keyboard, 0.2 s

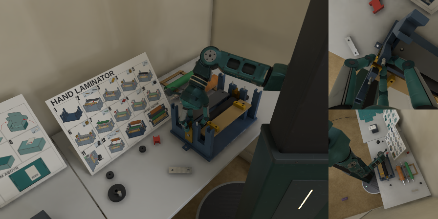R 61 591 585, -4 99 -11, 75 10 65, 26, tips 0 -29 155, 15 8 154, -15 9 154. Base. Camera 695, -5 66 75, 100 7 0

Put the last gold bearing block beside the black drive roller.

> x16 thumb 0 -8 -1 index -1 -1 -1 middle -1 1 -2
